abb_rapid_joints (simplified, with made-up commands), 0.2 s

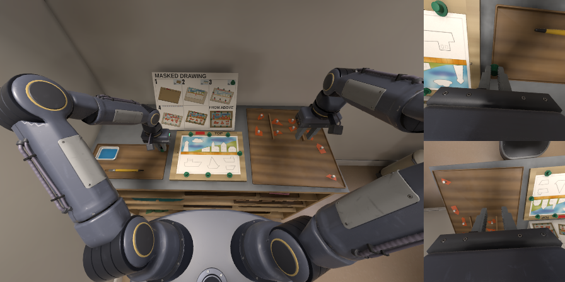R joints -19 11 -32 103 -15 63 -7, 401 -327 272, 0 0 -100, 0 100 0, 30. L joints 13 42 11 103 -43 43 28, 465 234 83, 0 0 -100, 2 100 0, 14. Torso joints 566. Base. Head 0 56. Camera 44 0 767, 56 0 -83, 0 -100 0
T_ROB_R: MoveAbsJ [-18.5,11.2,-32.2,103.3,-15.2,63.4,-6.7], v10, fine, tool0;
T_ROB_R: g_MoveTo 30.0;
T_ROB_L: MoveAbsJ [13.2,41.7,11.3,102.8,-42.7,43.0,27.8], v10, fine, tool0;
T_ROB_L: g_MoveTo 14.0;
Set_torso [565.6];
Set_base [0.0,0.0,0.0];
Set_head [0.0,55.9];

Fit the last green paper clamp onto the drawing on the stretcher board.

T_ROB_R: MoveAbsJ [-18.5,11.1,-32.2,103.2,-15.2,63.5,-6.7], v10, fine, tool0;
T_ROB_L: MoveAbsJ [7.2,44.7,11.3,101.6,-42.8,43.5,34.0], v300, fine, tool0;
T_ROB_L: g_MoveTo 0.0;
Set_base [-0.1,0.2,0.0];
Set_head [0.1,55.9];
